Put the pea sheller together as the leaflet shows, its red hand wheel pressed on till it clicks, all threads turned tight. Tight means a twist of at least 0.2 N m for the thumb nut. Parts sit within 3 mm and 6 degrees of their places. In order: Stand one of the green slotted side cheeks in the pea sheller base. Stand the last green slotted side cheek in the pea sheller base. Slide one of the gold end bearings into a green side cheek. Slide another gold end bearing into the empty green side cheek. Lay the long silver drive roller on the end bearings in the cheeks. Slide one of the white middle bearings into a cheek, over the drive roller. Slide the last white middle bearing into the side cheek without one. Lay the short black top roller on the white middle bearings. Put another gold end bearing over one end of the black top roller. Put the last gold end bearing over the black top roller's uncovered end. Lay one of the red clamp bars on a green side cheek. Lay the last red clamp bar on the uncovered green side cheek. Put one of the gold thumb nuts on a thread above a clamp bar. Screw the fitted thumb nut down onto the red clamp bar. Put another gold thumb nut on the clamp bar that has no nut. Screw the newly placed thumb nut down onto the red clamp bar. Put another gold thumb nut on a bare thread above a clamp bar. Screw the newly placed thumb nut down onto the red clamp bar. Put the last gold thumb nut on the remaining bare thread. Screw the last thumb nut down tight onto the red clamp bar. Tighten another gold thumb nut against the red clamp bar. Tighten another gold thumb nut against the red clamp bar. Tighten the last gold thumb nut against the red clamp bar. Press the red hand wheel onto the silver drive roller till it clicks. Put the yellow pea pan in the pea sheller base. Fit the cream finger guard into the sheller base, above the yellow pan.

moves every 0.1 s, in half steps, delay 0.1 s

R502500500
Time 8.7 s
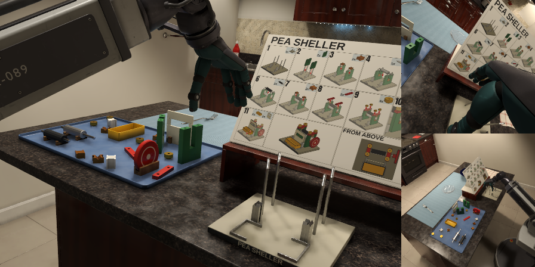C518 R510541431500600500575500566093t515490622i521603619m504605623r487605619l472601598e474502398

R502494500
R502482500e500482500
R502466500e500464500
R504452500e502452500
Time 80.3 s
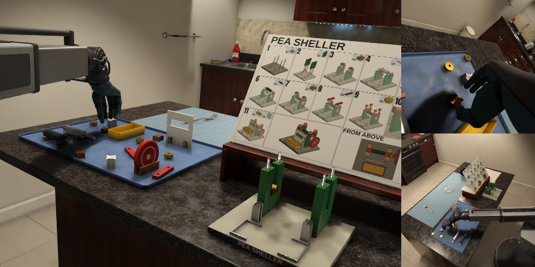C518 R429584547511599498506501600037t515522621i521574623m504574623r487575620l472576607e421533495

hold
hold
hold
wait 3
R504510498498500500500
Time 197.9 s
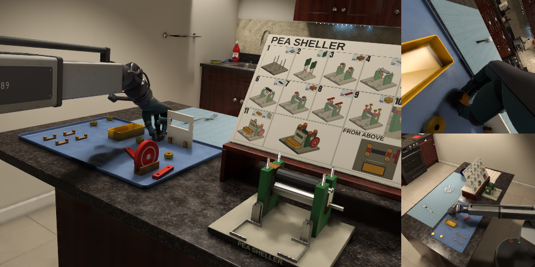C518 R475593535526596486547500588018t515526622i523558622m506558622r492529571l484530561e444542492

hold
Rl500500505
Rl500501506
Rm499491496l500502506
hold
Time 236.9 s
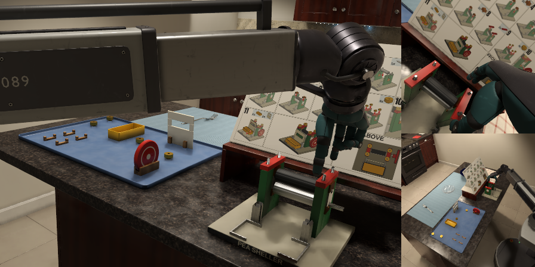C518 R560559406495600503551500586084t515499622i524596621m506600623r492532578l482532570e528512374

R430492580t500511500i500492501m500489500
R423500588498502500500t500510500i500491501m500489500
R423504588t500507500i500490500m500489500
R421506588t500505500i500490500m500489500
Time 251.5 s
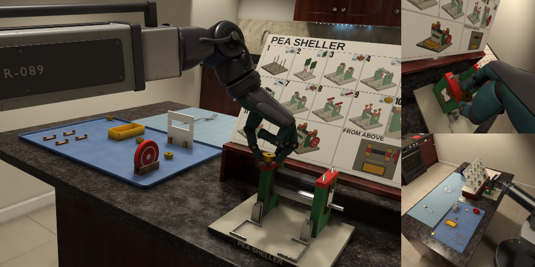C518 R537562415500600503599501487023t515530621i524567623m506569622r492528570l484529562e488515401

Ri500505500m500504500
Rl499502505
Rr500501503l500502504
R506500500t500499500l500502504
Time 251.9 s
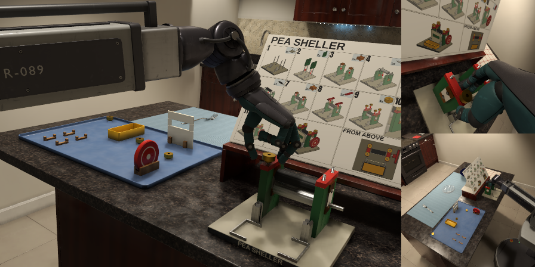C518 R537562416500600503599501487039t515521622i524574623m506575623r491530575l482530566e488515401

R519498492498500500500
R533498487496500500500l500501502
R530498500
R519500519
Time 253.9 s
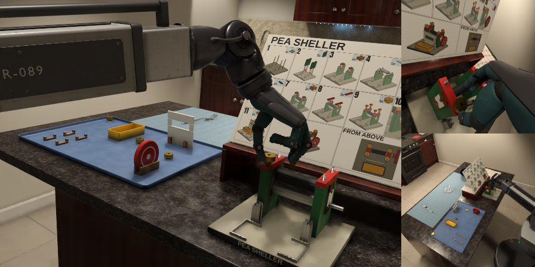C518 R542561415500600501599500488045t508515622i524574623m506575623r491531578l482532570e493514402

R541502509t508506500
R540502493t503508499
R529500480t499506499
R518500473t497504499
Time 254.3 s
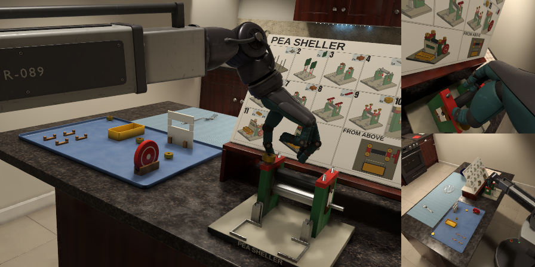C518 R548562417499600501599501487043t520517623i524574623m506575623r491531578l482532570e499514405

R502500472t496501500
R488500473t496500500
R473500482
R465502495
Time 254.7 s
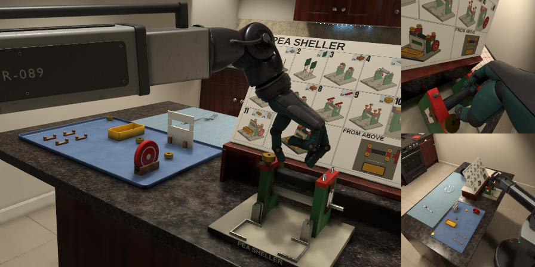C518 R549561412500600501599501488038t517522622i524574623m506575623r491531578l482532570e500514400

R467502511t499496500
R472502522t501492501
R484500531t503491501
R499500536t507491502
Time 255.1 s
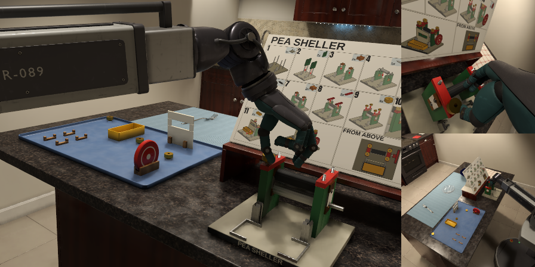C518 R543562412500600501599500488035t509524620i524574623m506575623r491531578l482532570e493514400

R517500535t510496501
R530502526t511502501
R539502509t508506500
R540502493t503508499
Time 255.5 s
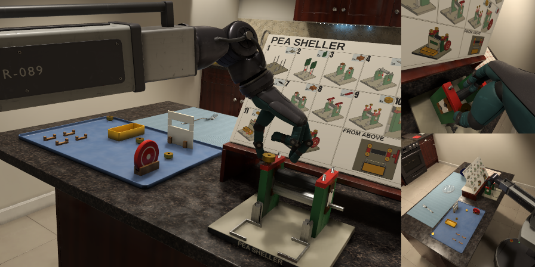C518 R544561418500600501599501488048t517512623i524574623m506575623r491531578l482532570e495514405

R531500482t500506499
R518500475t497505499
R502500470t496502500
R488502473t496500500
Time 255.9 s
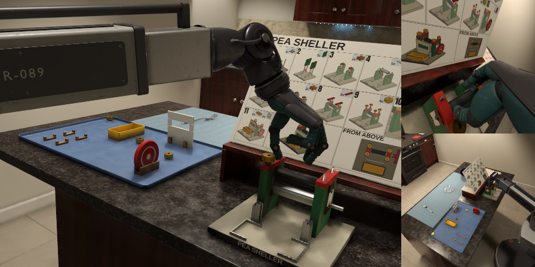C518 R550562415499600501599501488040t519520622i524574623m506575623r491531578l482532570e501514403

R475502484
R465500495t498497500
R465500509
R470502522t500492501
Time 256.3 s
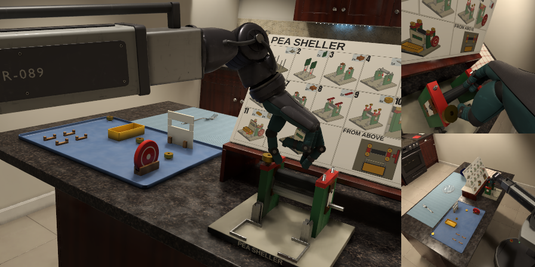C518 R546562410500600501599500487033t514526621i524574623m506575623r491531578l482532570e496514399

R484502531t503491502
R497500536t507491502
R504500528t510496501
Rt510502500
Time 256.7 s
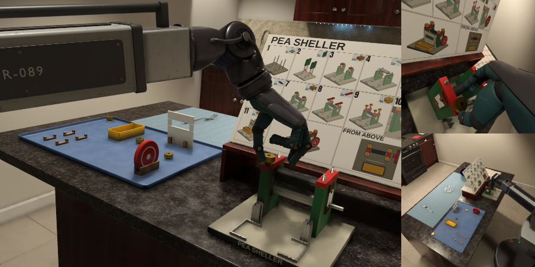C518 R542562415500600501599500488046t509514622i524574623m506575623r491531578l482532570e493515402

Rt506505500
Rt500505500
Rt498505499
Rt497505499
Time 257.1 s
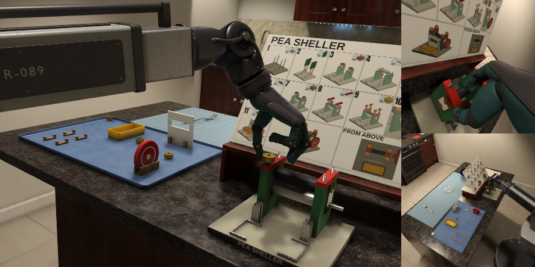C518 R542562417500600501599500488044t518516623i524574623m506575623r491531578l482532570e493514404

Rt497506499
Rt497506499
R504500498t497507499
Rt497507499
Rt497508499
Rt496509499
R510500501
R525500508t496510498
R537502507t496511498
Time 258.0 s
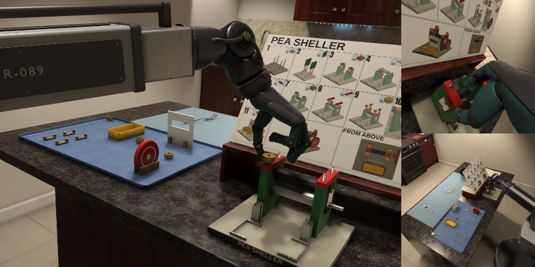C518 R543562417500600501599501487044t516516623i524574623m506575623r491531578l482532570e493514404

R542502497t496512498
R537502483t495510498
R526500474
R510500471t501497500
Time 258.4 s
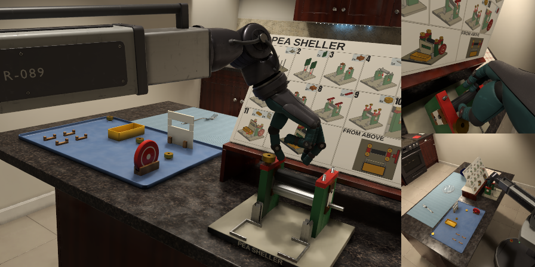C518 R550562416499600501599501487033t512527621i524574623m506575623r491531578l482532570e500514404

R494500470t503493501
R478502478
R469500488
R466500501t501497501
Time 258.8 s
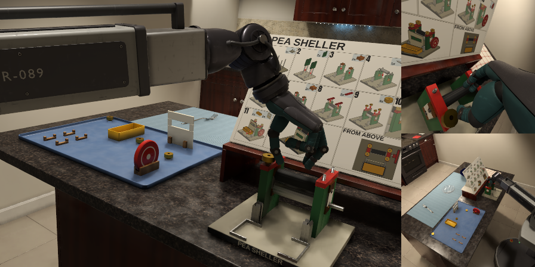C518 R548562411500600501599500488036t514523621i524574623m506575623r491531578l482532570e499515399

R469500516t501496501
R478502528t502494501
R493502535t505492501
R509502535t509494501
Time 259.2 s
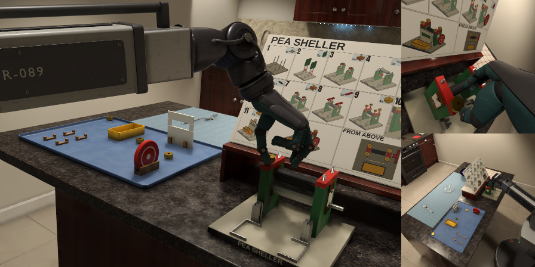C518 R542562413500600501599500488040t507520621i524574623m506575623r491531578l482532570e493515400

R525502532t512500501
R538502519t511505500
R542502501t506508499
R535500485t502507499
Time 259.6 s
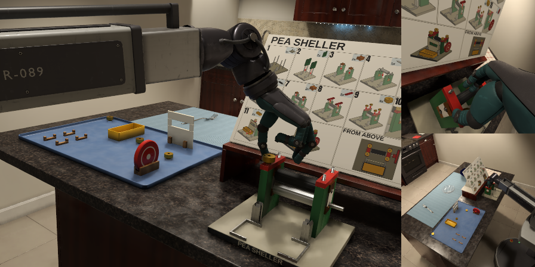C518 R547562418499600501599501488044t519515623i524574623m506575623r491531578l482532570e496515405

R524500476t499505499
R510500471t496502500
R496500470t495500500
R480500477
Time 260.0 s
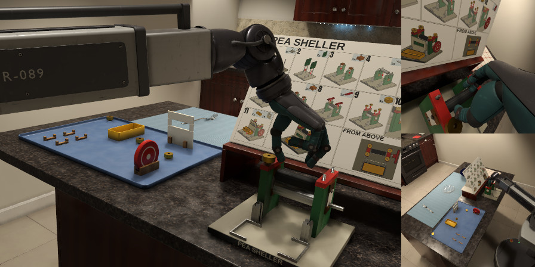C518 R550562413500600501599501488039t518521622i524574623m506575623r491531578l482532570e501515402

R469502488t497498500
R466502503
R467502517
R476500528t502493501
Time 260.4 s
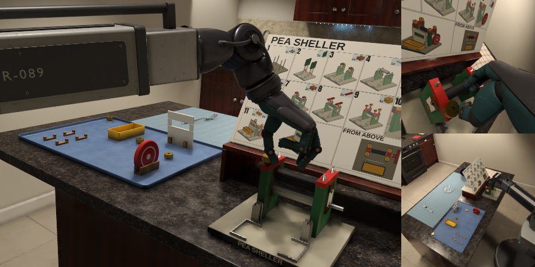C518 R545562411500600501599500487035t512525621i524574623m506575623r491531578l482532570e495515398

R491500535t505492502
R509500537t508494502
R525502532t511499501
R535502517t510505500
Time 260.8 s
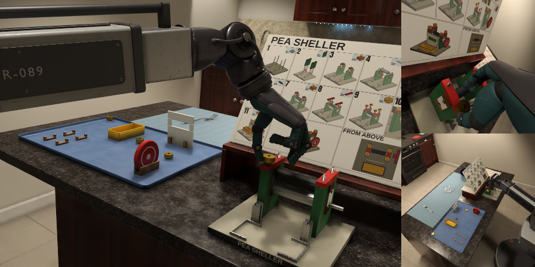C518 R543562417500600501599501488048t511511623i524574623m506575623r491531578l482532570e493515403

R542502501t506508499
R537502487t502508499
R526500476t499507499
R510500471t496503500
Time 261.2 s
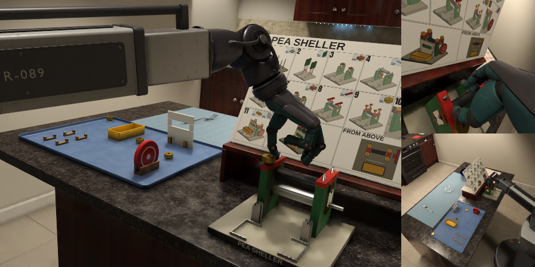C518 R550562416499600501599501488041t520519622i524574623m506575623r491531578l482532570e500515404

R494500470t495500500
R478500478
R469500488
R466502503
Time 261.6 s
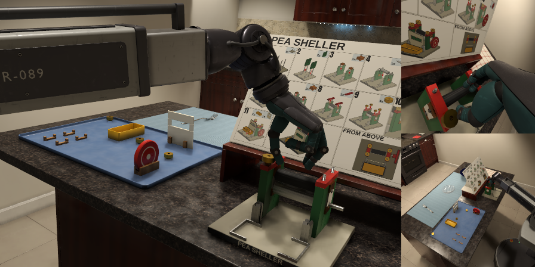C518 R548562411500600501599500488036t515524621i524574623m506575623r491531578l482532570e499515399

R467502517t500494501
R475502520t502492501
Rt505491501
R499500508t508494501
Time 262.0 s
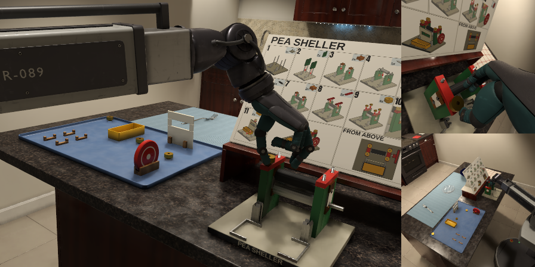C518 R542562412500600501599500488039t509520621i524574623m506575623r491531578l482532570e493515400

R502500506t508497501
Rt507499501
Rt507502500
Rt506504500
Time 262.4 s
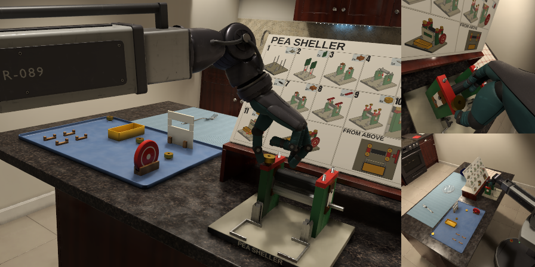C518 R542562413500600501599501488046t514514622i524574623m506575623r491531578l482532570e492515400

Rt505505500
Rt504506500
R504500506t504507499
R505500518t504508499
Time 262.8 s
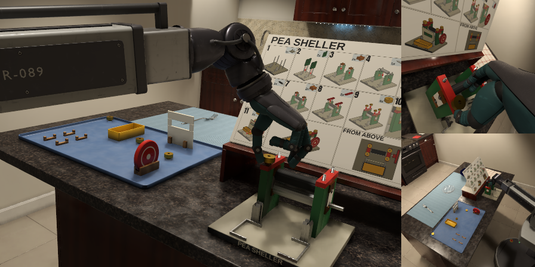C518 R542562413499600501599501488045t515515623i524574623m506575623r491531578l482532570e492515400

R510500529t504509499
R520500531t504510499
R532502522t504512499
R541502507t501512498
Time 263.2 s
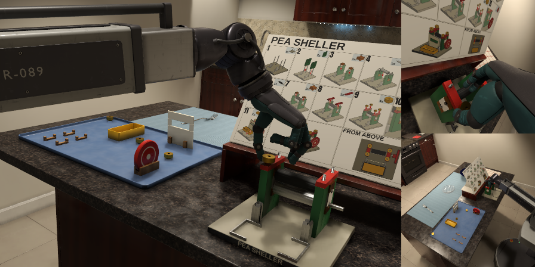C518 R544562417499600501599501488044t519516623i524574623m506575623r491531578l482532570e494515404

R542500493t499510498
R531500482t497501499
R516500473t496495501
R500502470t497494501
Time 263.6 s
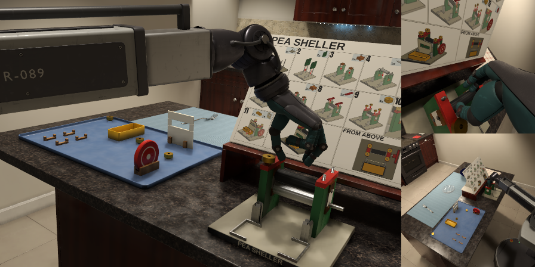C518 R550562415499600501599501488034t518526621i524574623m506575623r491531578l482532570e501515404

R486500473
R475500484
R467500495
R467502509t499495501
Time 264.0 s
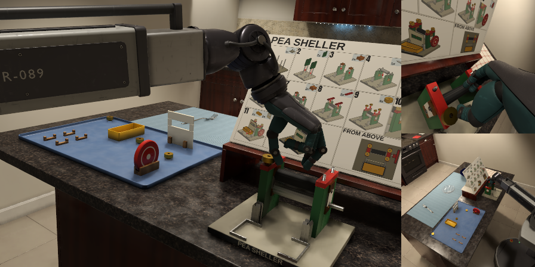C518 R547562410500600501599500488035t515524621i524574623m506575623r491531578l482532570e498515399

R472502522t501493501
R485502533t503491501
R499502538t507491502
R517500535t511496501
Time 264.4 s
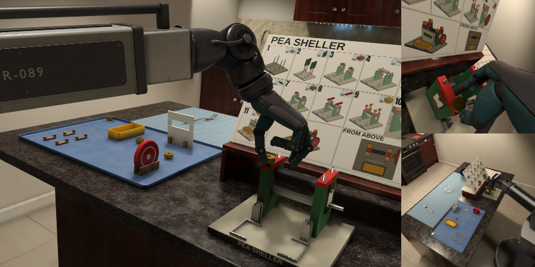C518 R542562414500600501599500488043t507516621i524574623m506575623r491531578l482532570e493515401

R530500526t512502501
R539502509t508506499
R540502493t503508499
R531502480t498506499
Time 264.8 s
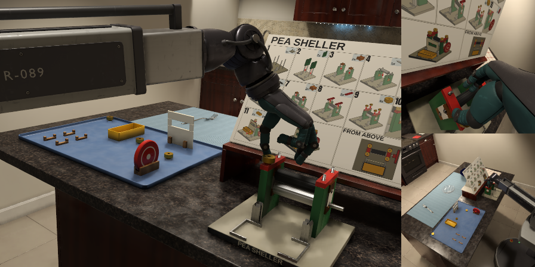C518 R548562418499600501599501487044t520515622i524574623m506575623r491531578l482532570e497515405

R518500473t496504500
R502500472t495502500
R488500473
R473500482t498499500
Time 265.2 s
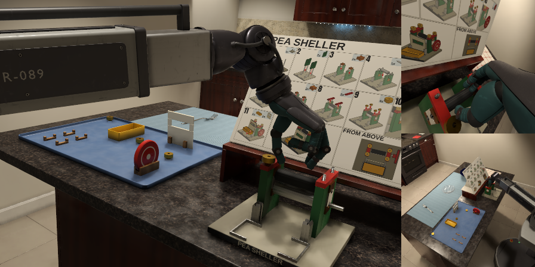C518 R550562412500600501599501487038t517522622i524574623m506575623r491531578l482532570e501515401

R465500495t498498500
R467502511
R470502522t501493501
R468502527t503492501
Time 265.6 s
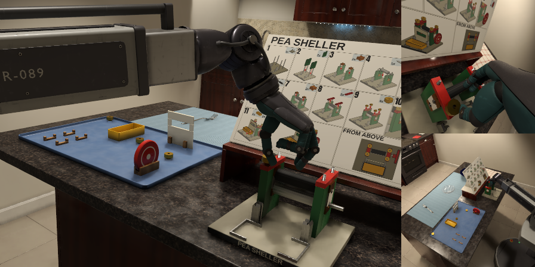C518 R544562411500600501599500488034t510526621i524574623m506575623r491531578l482532570e495515399

R466502527500492500500t507492502
R477502520500454500500t508495501
R492502507500414500500t502500500
R502500500500392500500t500503499i500501500
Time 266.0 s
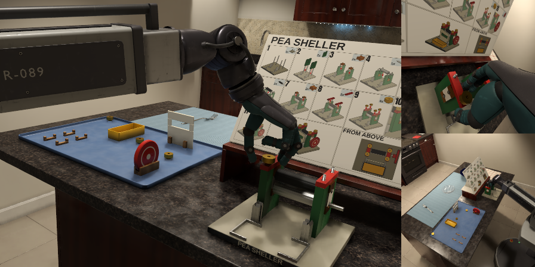C518 R538563416499600500600501509043t516516622i524574623m506575623r491531578l482532570e489516399

R504498498502384500500
R506500500504384500500t499502500
R506500500504384500500
R504500502502384500500
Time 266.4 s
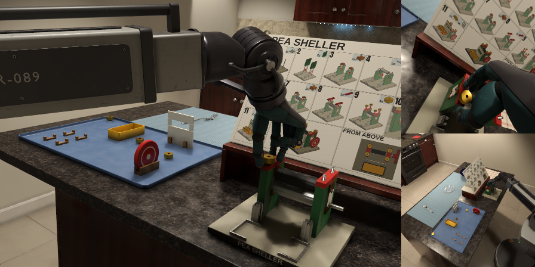C518 R538563415500600500562501579041t515519622i524575623m505574622r491531578l482532570e498516385

R498498504502390500500
R498498504502430500500m502502501
R502500502502472502500
hold
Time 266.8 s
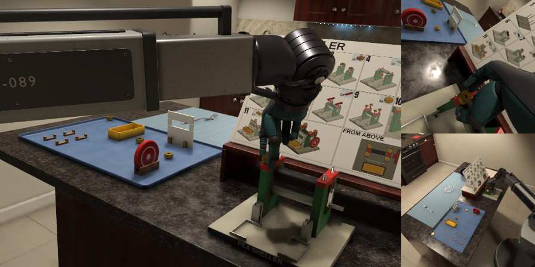C518 R538563416501600501505499600041t515520622i524575623m506575623r491531578l482532570e516515381

hold
R500498500t500502500i500499500m500497500
Rt500505500i500495500m500494500
R500498500t500508500i500492500m500491500
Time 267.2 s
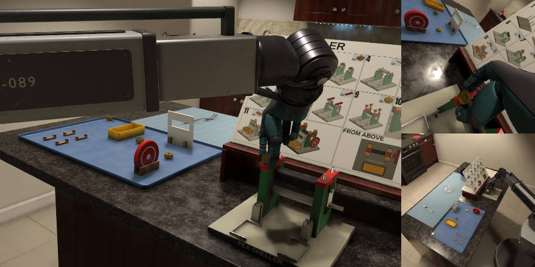C518 R538562415500600501504499600039t515520622i524575623m507574623r491531578l482532570e517515381

Rt500510500i500490500m500490500
Rt500511500i500489500m500494500
Rt500504500i500495500m500494500
Rt500500499i499500500m500498499
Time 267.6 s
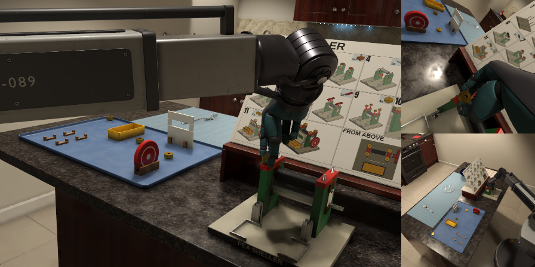C518 R538562415500600501504499600020t515529623i524564623m507564623r491531578l482532570e517515381

Rt501511496i498495499m499493497r500500498l501500499
Rt503523491i498489497m499489495r500499496l501499496
R500500500500502500500l502499496
R500500500500514500500i499489497m500490496r500499496l502499496
R500500502500532500500t503520492r500499496l501500496
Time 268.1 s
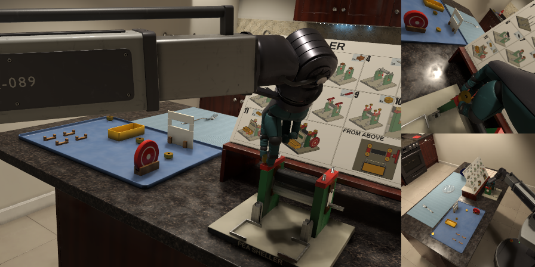C518 R538562415500600501506499600017t515531622i524563623m506562623r492530575l483531566e516515381

R500500502500552502500r500499496l501499496
R500500502500568502500t504523491i498488497m499488495r500499496l501499496
R500500502500574500500t504526489i497486496m499487494r500499496l501500496
R500498502500576500500t505529487i497485496m499485494r500499496
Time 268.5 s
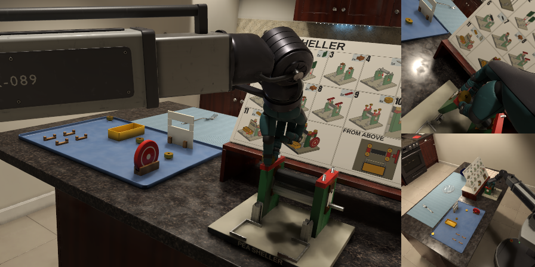C518 R538563415499600501544500590017t514531622i524563623m506562623r492529571l484530561e508515381

R500498502500576500500r500499496
R500500502498576500500r500500496l500500498
R500500502498578500500r500500496
R500500502498576500500
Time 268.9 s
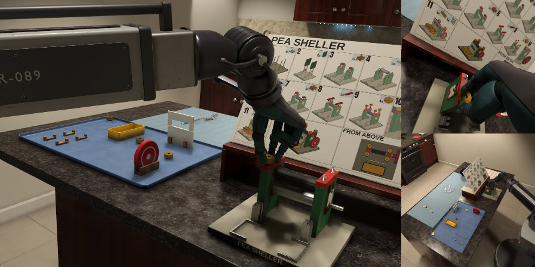C518 R538563415499600501584501554016t513531622i524563623m507562623r492528567l484531557e495515386

R500500502498576498500
R500500502498576500500
R500500502500576500500
R502500502500578500500t508528487m498484492r500501497
